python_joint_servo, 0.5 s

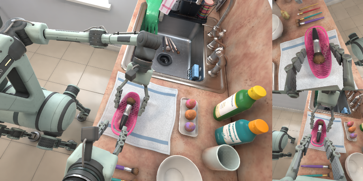R joints 95 36 -48 68 -68 101 -38, 617 -136 175, 8 72 -69, 99 -11 0, 42. L joints 88 14 -45 60 97 -101 -45, 641 -26 85, -6 -64 -77, -100 10 0, 77. Torso joints 229. Camera 655 -224 591, 0 48 -88, 97 21 11
right.servo_j([1.664, 0.632, -0.831, 1.189, -1.186, 1.758, -0.666])
right.gripper.move(0.042)
left.servo_j([1.544, 0.236, -0.788, 1.047, 1.685, -1.759, -0.779])
left.gripper.move(0.077)
torso.move(0.229)

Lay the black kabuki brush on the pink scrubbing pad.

right.servo_j([1.656, 0.702, -0.807, 1.207, -1.155, 1.807, -0.686])
left.servo_j([1.449, 0.275, -0.811, 1.128, 1.673, -1.703, -0.802])
left.gripper.move(0.068)
torso.move(0.227)
